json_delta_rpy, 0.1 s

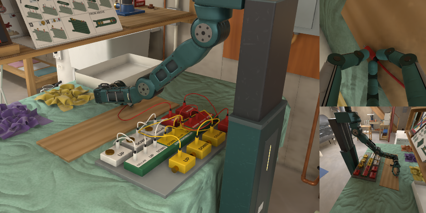R 592 -175 820, 10 -70 -71, -11 70 -71, 15, tips 0 -16 153, 14 8 152, -13 7 152. Base. Camera -488 1075 1549, 53 -74 -42, -81 -59 2

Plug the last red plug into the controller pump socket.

{"arm": {"grip": 0.11, "thumb": {"thumb_x": 0.0, "thumb_y": -1.4, "thumb_z": 0.7}, "index": {"index_x": -1.4, "index_y": -0.7, "index_z": 0.2}}}
